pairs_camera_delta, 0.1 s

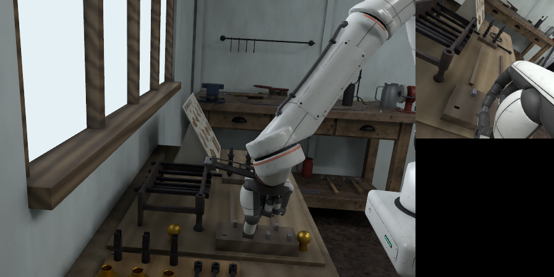R 94 214 867, -12 93 35, 22 -32 92, 0, tips 24 51 154, 26 80 156, 9 62 90, -14 59 81, -31 59 73. Base. Camera 481, 5 -97 -26

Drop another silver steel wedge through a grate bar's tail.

position x=+0 y=-30 z=-7 rotation rx=+0.1 ry=+0.3 rz=+0.5 thumb thumb_x=+1 thumb_y=+14 thumb_z=-6 index index_x=+3 index_y=-13 index_z=-6 middle middle_x=+0 middle_y=+1 middle_z=+0 ring ring_x=-1 ring_y=+2 ring_z=-1 little little_x=+0 little_y=+0 little_z=-1 | base forward=+0 left=+0 turn_left=+0.0
